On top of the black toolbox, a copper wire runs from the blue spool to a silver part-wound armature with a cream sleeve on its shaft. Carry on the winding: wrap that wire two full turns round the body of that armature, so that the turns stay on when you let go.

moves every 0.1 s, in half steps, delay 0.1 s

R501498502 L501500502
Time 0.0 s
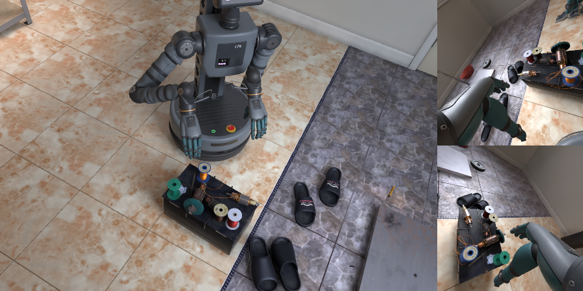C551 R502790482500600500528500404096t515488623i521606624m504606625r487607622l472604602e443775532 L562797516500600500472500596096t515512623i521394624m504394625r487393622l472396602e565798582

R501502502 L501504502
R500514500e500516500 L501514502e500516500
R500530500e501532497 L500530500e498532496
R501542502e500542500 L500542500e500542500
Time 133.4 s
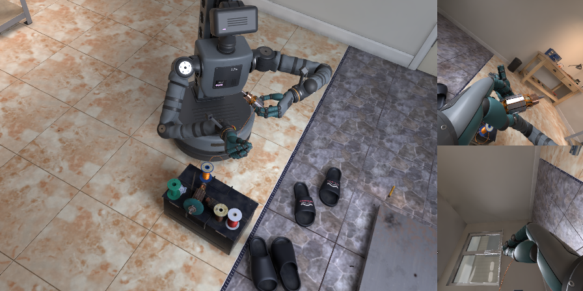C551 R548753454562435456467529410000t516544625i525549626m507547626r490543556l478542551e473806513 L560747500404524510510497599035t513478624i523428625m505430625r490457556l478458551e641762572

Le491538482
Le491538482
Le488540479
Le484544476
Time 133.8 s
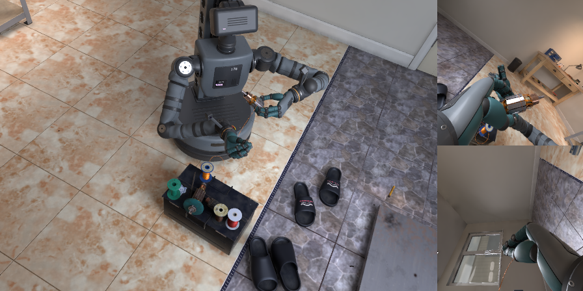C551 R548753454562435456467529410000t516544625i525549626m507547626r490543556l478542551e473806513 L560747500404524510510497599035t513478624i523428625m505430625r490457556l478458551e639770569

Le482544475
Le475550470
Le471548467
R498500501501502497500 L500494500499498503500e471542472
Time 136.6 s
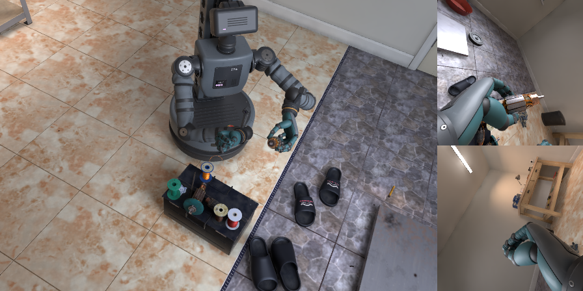C551 R532754456509448415401488498000t516543624i525551626m506549625r490541561l479540555e494804510 L574755461424515437435467569034t513478624i523428625m505430625r490457556l478458551e625783548

R507490510496516529500m499500500 L499522485508490480500
R511490508497516530500 L498520486508492479500
R512490507495514531500i499498499 L498522487507492477500
R514490507496510533500e487502500 L499520489506494475500
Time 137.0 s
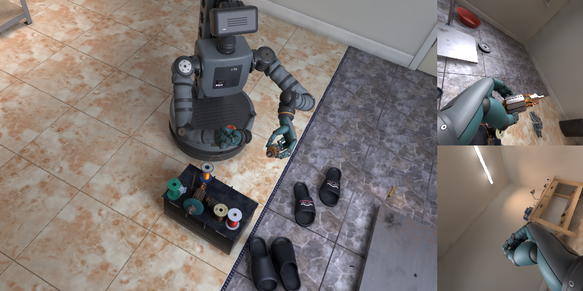C551 R534751458509448415407466511000t516543624i525551626m505550625r490541561l479540555e492803508 L574761457432530433426473562035t513478624i523428625m505430625r490457556l478458551e623781544

R519492507496510533500e486506504 L499520489507498472500
R521494508496508533500 L500518491505500469500
R520494506494506534500 L499522494505502469500
R520494506494506534500 L497522495505502469500
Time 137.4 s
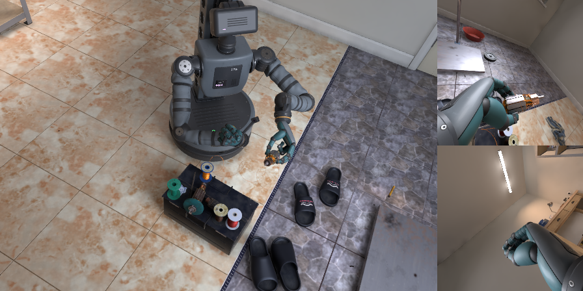C551 R539750459517448416421442520000t515543623i524551625m505549625r490541561l479540555e487803508 L575767454444549434420488559035t513478624i523428625m505430625r490457556l478458551e621778540

R522496505495504531500 L498524496506504466500
R521498503496502529500m501500500 L497520499505508469500e497484493
R517498503498500523500 L498518501507508477500e501488497
R512498501498500514500 L499510503504504485500e498492496
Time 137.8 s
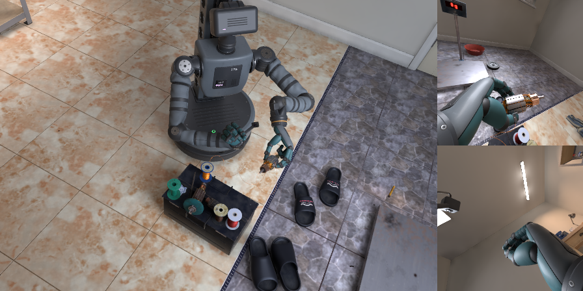C551 R544749460525449418436427525000t515543623i524551625m505550625r490541561l479540555e484801507 L574773453453563438421502561035t513479624i523428625m505430625r490457556l478458551e620775539

L499504503501502493500
R501500502499500503500i500499500
hold
hold
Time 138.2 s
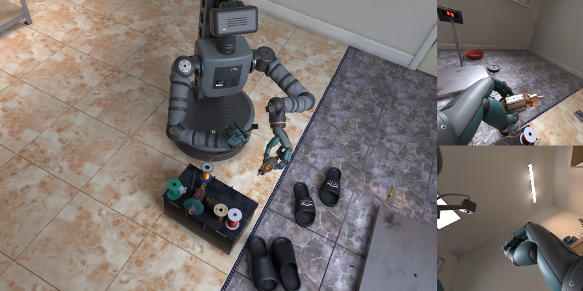C551 R546749460529450418441423526000t516543623i524551626m506550625r490541561l479540555e482801507 L574775453457568440423506563035t513479624i523428625m505430625r490457556l478458551e620775539

Ri499498499
Rt500502499
R498504501501498502500t500500499i499500500m500502500
R497512504503496507500t500491500i501508501m500511501r500500502l500500502
R498522505507494514500t500479501i501518501m500520502r500499504l500500503
